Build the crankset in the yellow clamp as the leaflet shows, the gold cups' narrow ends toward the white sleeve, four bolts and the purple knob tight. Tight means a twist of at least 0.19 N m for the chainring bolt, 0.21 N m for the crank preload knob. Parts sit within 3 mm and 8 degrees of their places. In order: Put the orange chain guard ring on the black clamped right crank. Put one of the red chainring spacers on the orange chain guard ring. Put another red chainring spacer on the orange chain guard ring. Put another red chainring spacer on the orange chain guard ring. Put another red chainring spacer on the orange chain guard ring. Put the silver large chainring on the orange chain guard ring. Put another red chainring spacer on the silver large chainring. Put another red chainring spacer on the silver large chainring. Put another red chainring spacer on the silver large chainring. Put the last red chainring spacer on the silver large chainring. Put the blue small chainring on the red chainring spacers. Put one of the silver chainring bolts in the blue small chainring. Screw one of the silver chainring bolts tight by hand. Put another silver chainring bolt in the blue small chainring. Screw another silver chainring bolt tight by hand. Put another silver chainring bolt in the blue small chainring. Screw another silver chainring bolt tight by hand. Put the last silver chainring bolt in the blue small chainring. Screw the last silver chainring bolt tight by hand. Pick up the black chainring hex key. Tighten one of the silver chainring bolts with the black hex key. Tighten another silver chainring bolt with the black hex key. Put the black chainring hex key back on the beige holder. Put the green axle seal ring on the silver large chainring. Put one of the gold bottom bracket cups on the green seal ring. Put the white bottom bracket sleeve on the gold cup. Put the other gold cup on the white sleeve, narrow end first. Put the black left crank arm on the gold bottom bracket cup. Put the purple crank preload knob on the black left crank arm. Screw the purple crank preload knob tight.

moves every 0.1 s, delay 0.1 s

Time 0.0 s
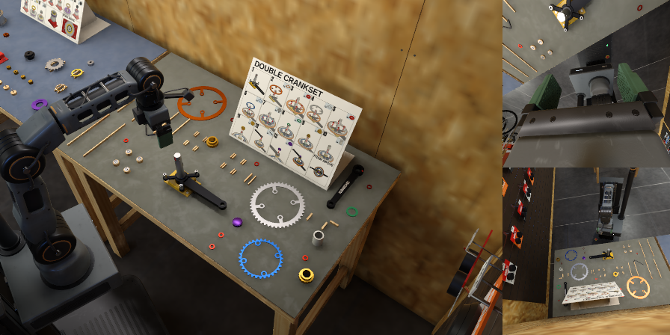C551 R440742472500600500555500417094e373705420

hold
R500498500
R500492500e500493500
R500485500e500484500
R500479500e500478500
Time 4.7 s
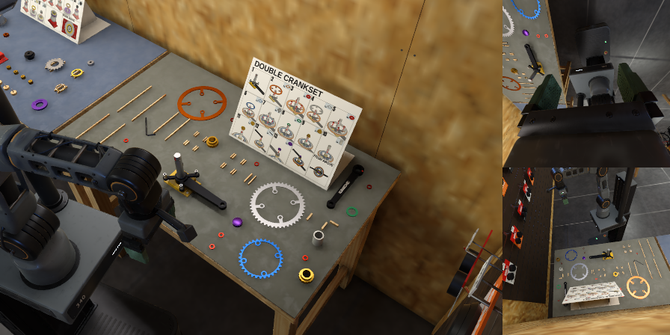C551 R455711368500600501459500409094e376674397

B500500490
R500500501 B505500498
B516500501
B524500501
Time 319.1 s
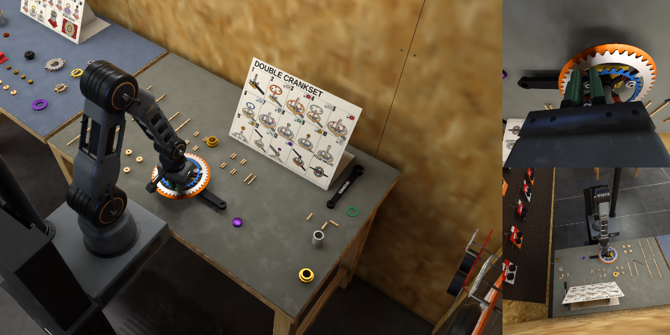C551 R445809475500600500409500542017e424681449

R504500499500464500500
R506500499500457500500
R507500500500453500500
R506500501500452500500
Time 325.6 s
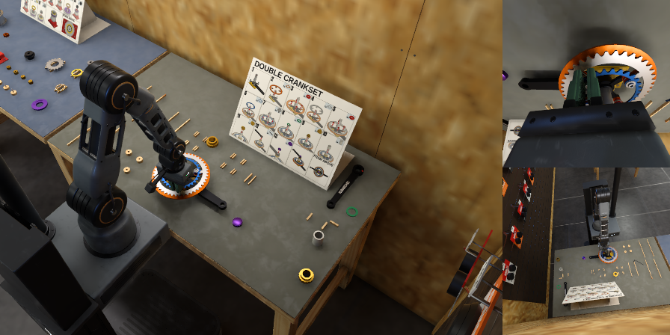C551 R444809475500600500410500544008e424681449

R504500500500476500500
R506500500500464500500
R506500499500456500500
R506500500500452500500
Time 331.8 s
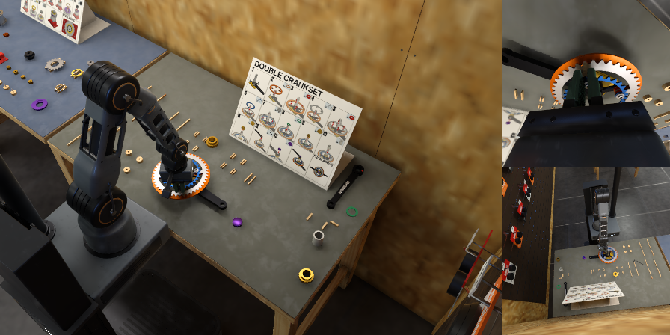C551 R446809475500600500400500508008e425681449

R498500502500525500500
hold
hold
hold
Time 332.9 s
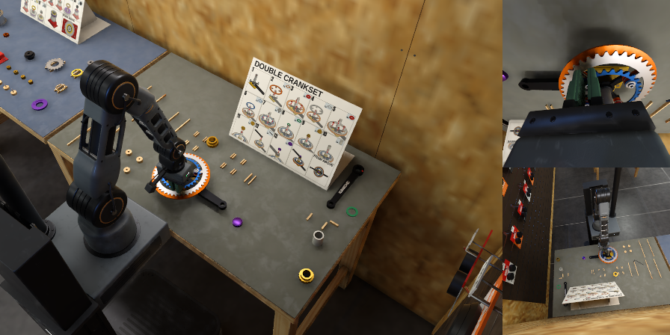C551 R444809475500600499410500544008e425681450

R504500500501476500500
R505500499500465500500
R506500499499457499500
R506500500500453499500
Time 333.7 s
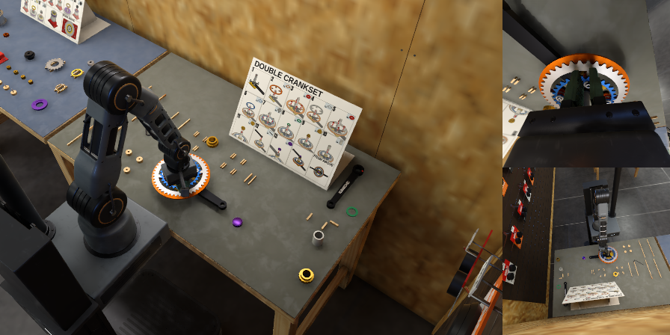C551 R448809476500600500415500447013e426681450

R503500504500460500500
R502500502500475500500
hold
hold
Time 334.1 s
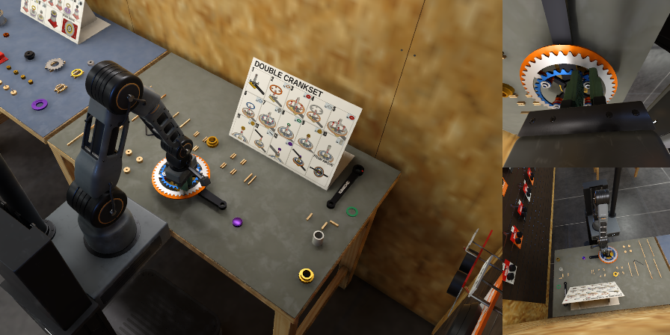C551 R450810477500600500455500411013e427682450

hold
R500500500500501500486
R500500500500503500500
R499500499500512500500
R498500497500524500500
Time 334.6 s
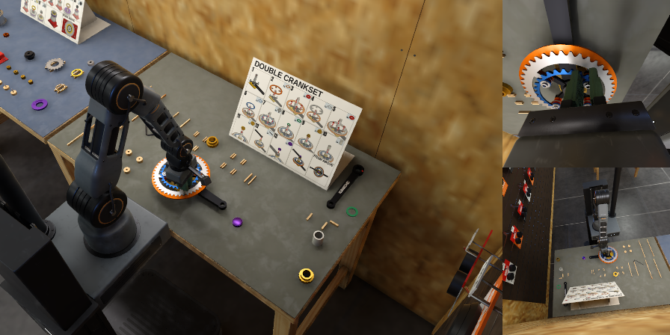C551 R450810477500600500454500411013e427682450

R497500496501536500500
R496500496501543500500
R495500497500547500500
R495500498500548500500
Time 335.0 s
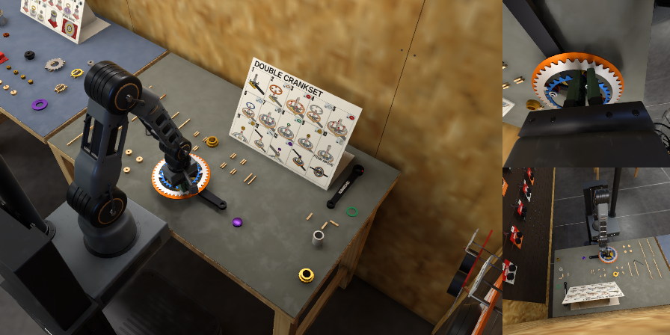C551 R448810476500600500419500442007e426681450

R494500499500548500500
R494500500501548500500
R495500501501546500500
R496500502500540500500
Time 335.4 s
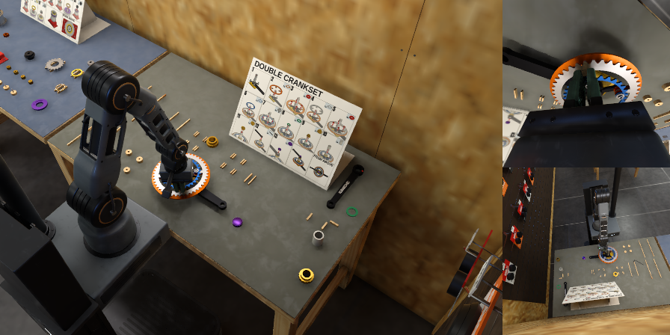C551 R446810475500600500400500508007e425681449

R498500502500525500500
R500500501
hold
hold
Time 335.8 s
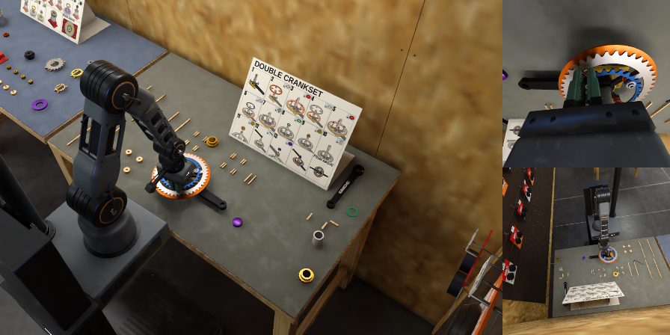C551 R444810475500600500411501545007e424681450

R500500500500500500500
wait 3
R501500500500499500510
R501500500500497500506
R503500500500488500500
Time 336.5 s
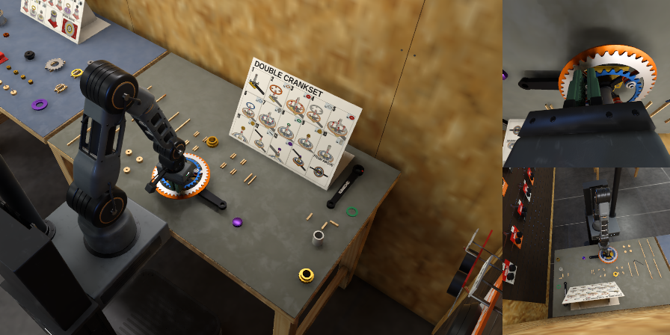C551 R444810475500600500410500543007e424681450

R504500499500476500500
R505500499500464500500
R506500499500457500500
R506500501500453500500
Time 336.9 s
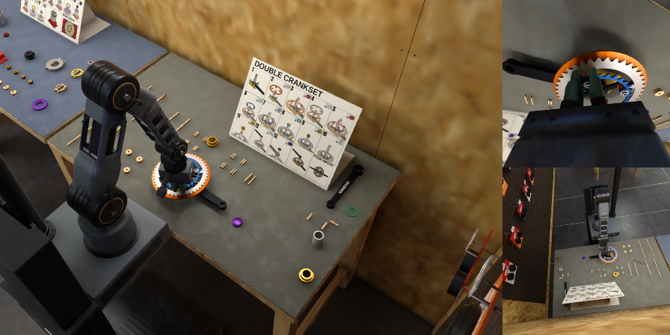C551 R446810475500600500400500498013e425681449

R506500502500452500500
R505500502500451500500
R505500502499452500500
R505500504499455500500
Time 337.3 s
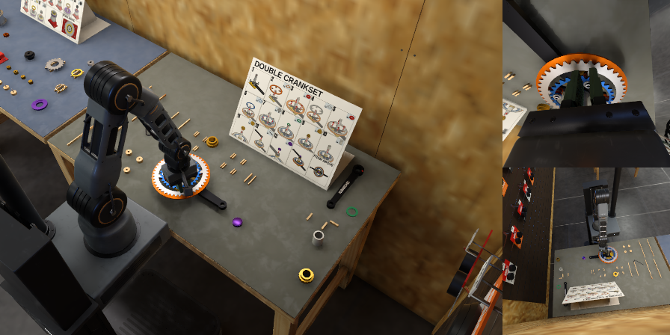C551 R449810476500600500425500433013e427681450

R504500504500460500500
R502500502500475500500
hold
hold
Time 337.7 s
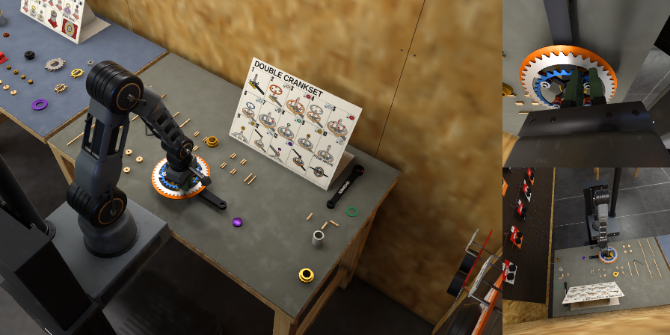C551 R450810477500600500456500410013e427682450

hold
R500500500500500500486
R499500500500502500500
R499500499500513500500
R498499498500525500500
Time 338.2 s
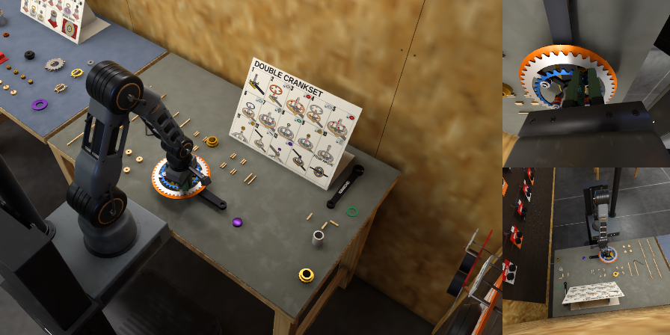C551 R450810477500600500453500412009e427682450

R497500497501536500500
R496500497501543500500
R495500497500547500500
R495500498500548500500
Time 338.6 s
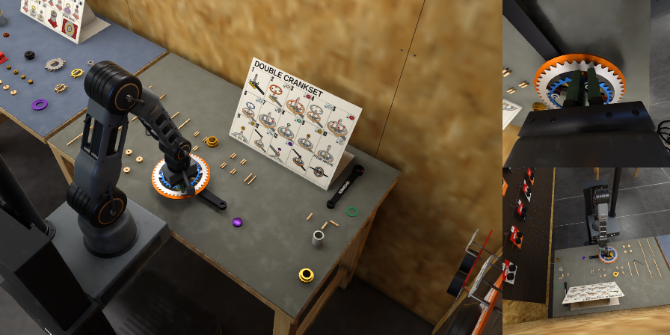C551 R448810475500600500414500449008e426681450

R494500499500548500500
R494500500501548500500
R495500502501546500500
R496500502500540500500
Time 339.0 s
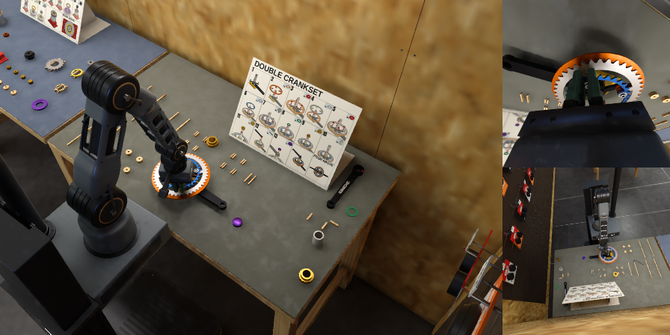C551 R445810475500600500403500524008e425681450

R498500502500524500500
R500500501500509500500
hold
hold
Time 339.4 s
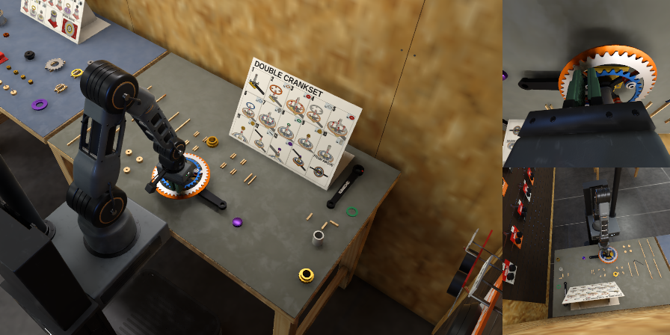C551 R444810475500600499410500544008e425681450

R501500501501500500510
R502500501501498500505
R503500500500487500500
R504500500500475500500
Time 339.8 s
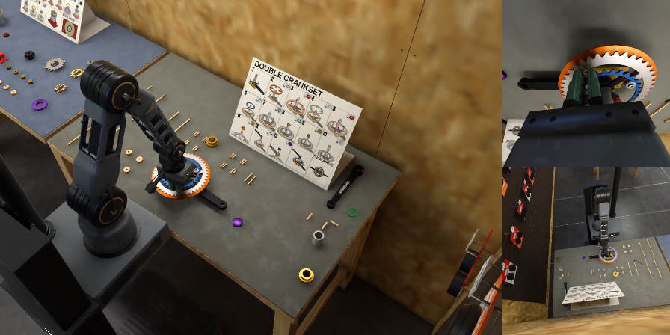C551 R445810475500600500408500538011e425681450

R506500499500464500500
R506500499500457500500
R506500500500453500500
R506500502500451500500
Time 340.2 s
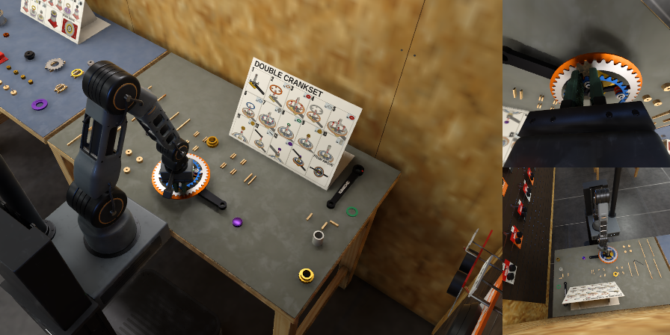C551 R447810475500600500402500481013e426681449

R506500502499451500500
R505500503499452499500
R504500504500455500500
R503499504500460500500
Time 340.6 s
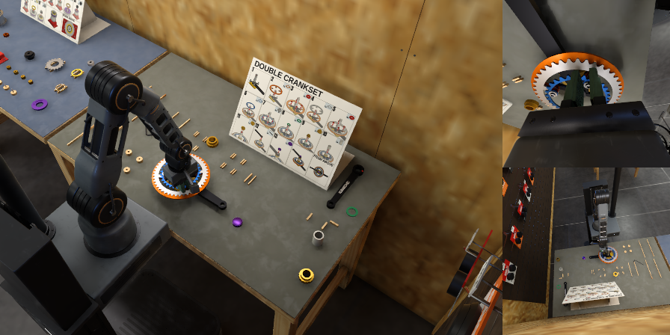C551 R449810476500600500431500427013e427681450

R502500502500475500500
hold
R500500500
hold
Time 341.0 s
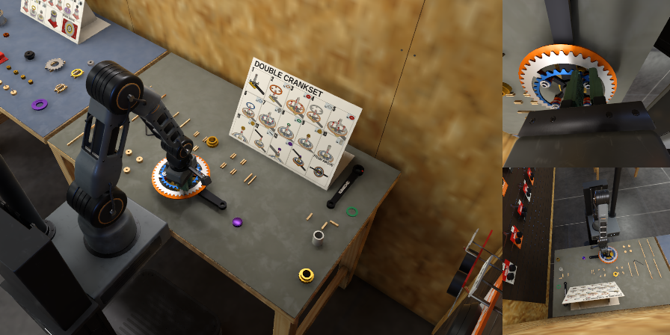C551 R450810477500600500456500410013e427682450

R500500500500500500486
R500500500
R500500500500503500500
R499500499500513500500
R498500497500524500500
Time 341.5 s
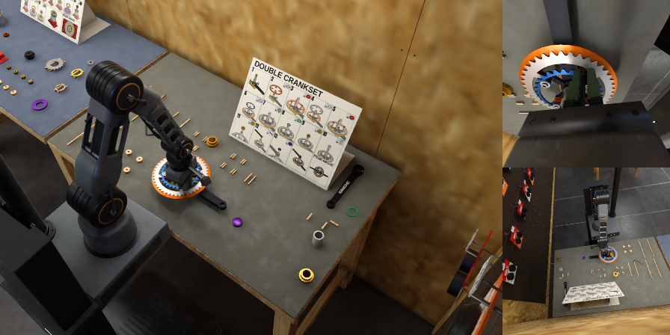C551 R450810477500600500452500412008e427682450

R497500497500536500500
R496500497500543500500
R495500497501547500500
R495500498501548500500
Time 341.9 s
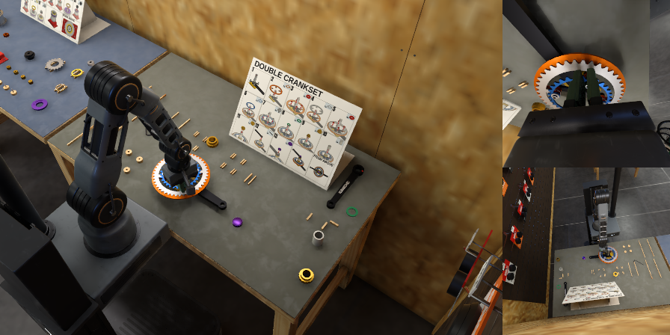C551 R448810475500600500414500449007e426681450

R494500499500549500500
R494500500500548500500
R495500502500545500500
R496500502501540500500
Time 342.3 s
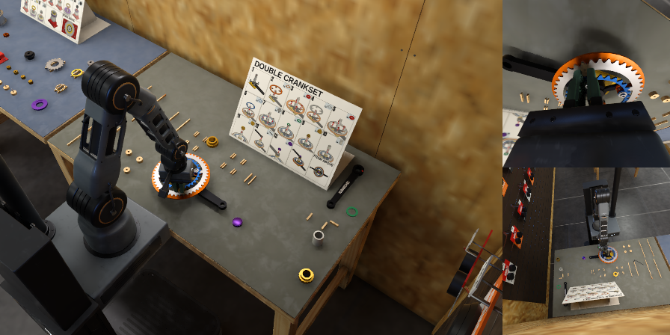C551 R445810475500600500401500516007e425681450

R498500502501525500500
hold
hold
R501500501500500500500
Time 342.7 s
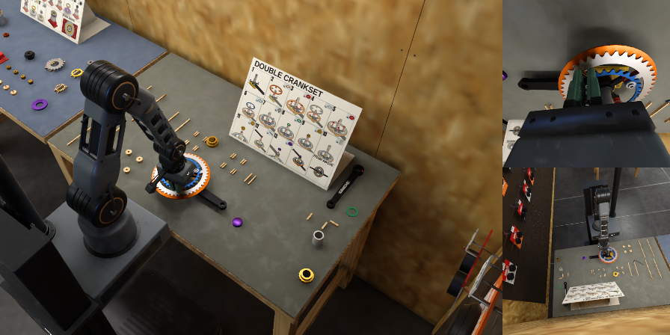C551 R444810475500600500411500545007e425681450

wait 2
R501500501500500500510
R502500500500497500507
R503500500500487500500
R504500499500476500500
R504500499500464500500
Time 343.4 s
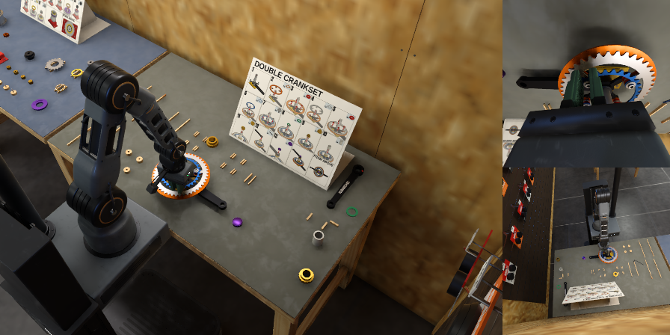C551 R445810475500600500406500534017e425681450

R505500500500456500500
R506500501500453500500
R507500501500452500500
R506500502500451500500
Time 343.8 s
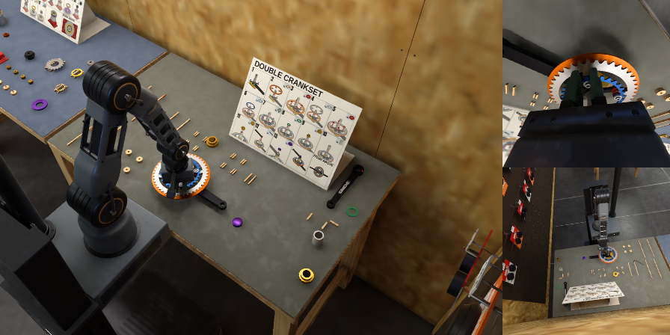C551 R447810475500600500402500480014e426681450

R505500503500452499500
R504500504500455499500
R503500504500460500500
R502500502499475500500
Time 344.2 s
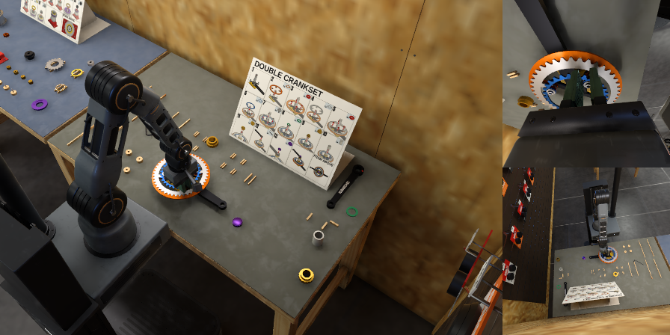C551 R449810476501600500437501422014e427681450

hold
R500500500500499500500
hold
hold
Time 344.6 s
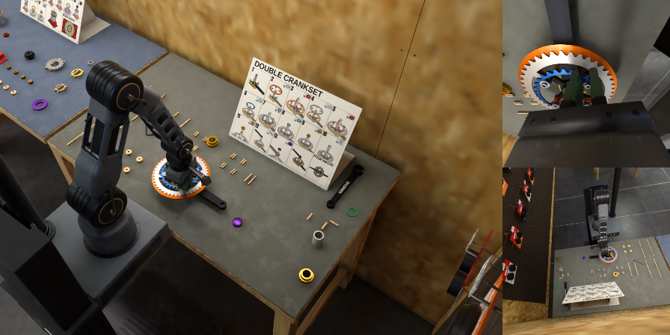C551 R450810477500600500456500410014e427682451

R500500500500500500486
R500499500500503500500
R499500499500513500500
R498500497500524500500
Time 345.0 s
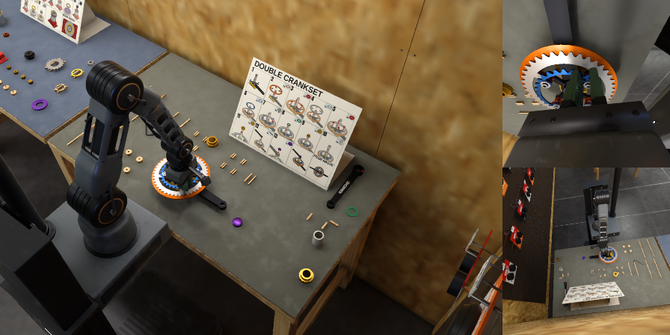C551 R450810477500600500449500414014e427682450

R497500496500535500500
R496500496500543500500
R495500497501547500500
R494500498501548500500
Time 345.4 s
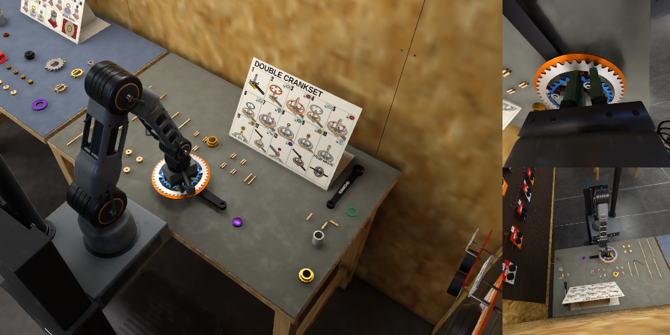C551 R448810475500600500414500449014e427681450

R494500499500548500500
R494500500500548500500
R495500501500546500500
R496500502500540500500
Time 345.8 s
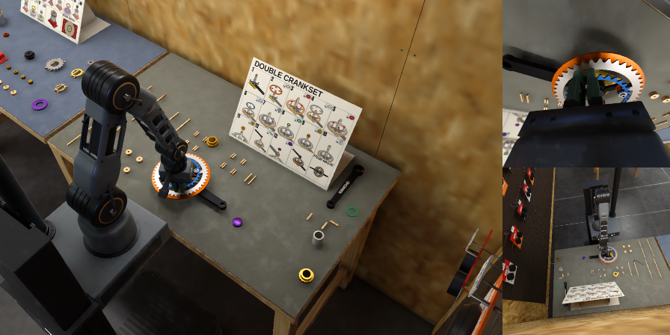C551 R445810475500600500403500524007e425681450

R498500501500525500500
hold
hold
R501500500
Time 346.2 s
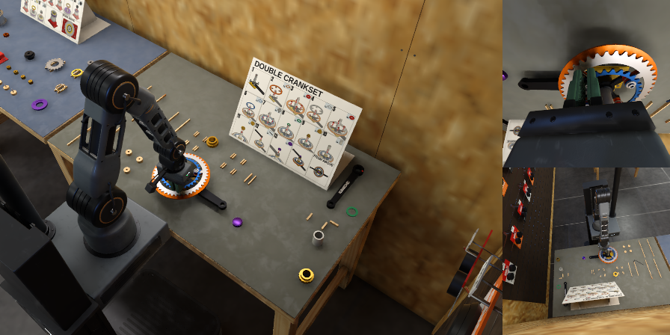C551 R444810475500600500411500545007e425681450

R501500500500500500510
R501500500500499500506
R501500500500497500500
R502500500500487500500
R503500499500476500500
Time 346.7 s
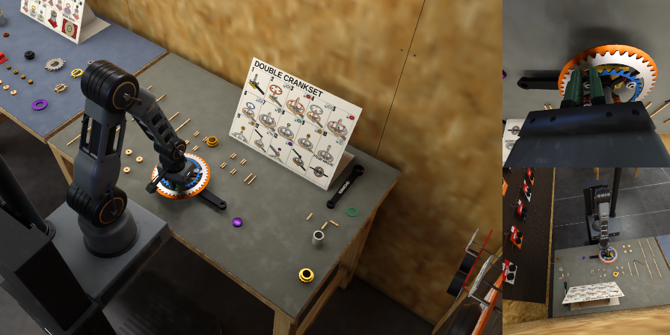C551 R445810475500600500407500538013e425681450

R505500499500465500500
R506500499500457500500
R506500500500453500500
R506500501500451500500
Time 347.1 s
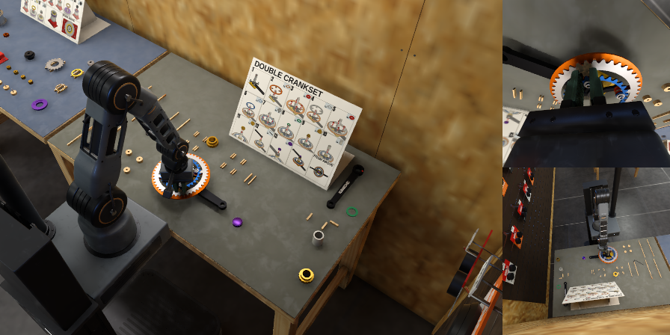C551 R447810475500600500402500481013e426681450

R506500502500451500500
R505500503500452500500
R504500504500455500500
R503500504500460500500
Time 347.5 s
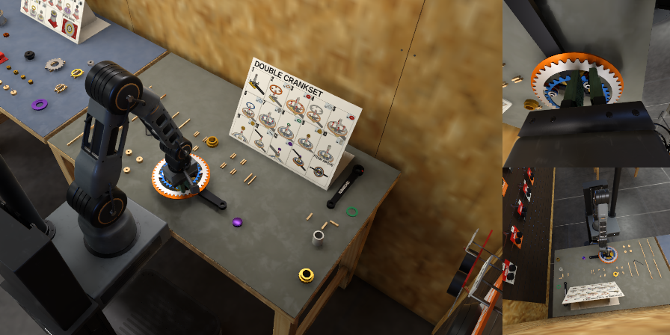C551 R449810476500600500437500422013e427682450

R502500503500475500500
hold
hold
hold
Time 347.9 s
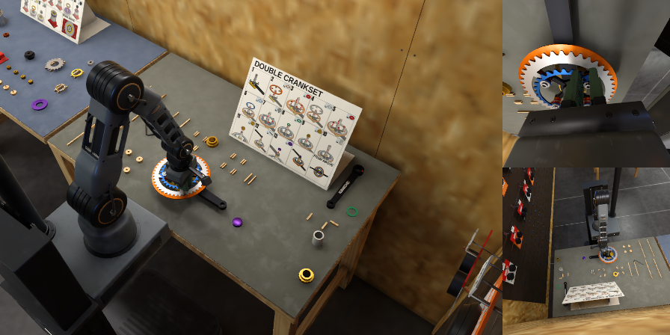C551 R450810477500600500456500410013e427682451

R500500500500501500486
R500500499500503500500
R499500498500512500500
R498500497500524500500
R497500497500536500500
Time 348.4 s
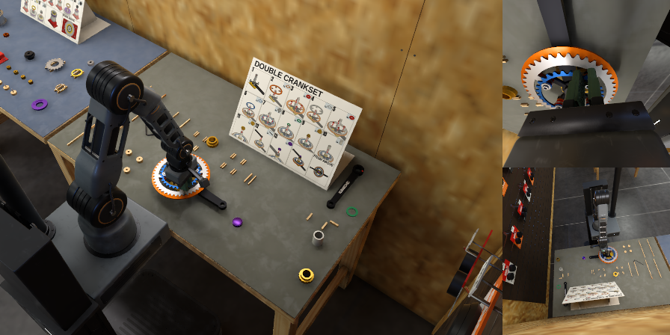C551 R449810476500600500440500420009e427682450

R496500497500543500500
R495500497500547500500
R495500498500548500500
R494500499500548500500
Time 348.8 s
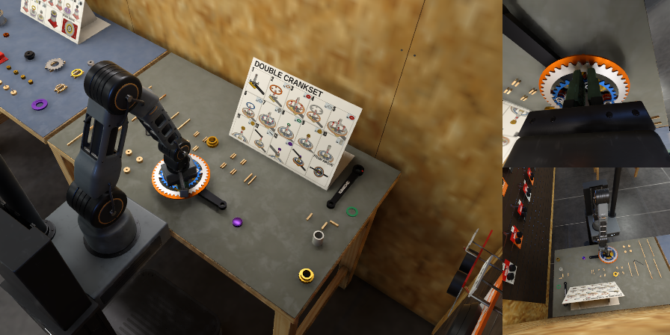C551 R447810475500600500404500473008e426681450

R494500500500548500500
R495500502500546500500
R496500502501540500500
R498500502501525500500
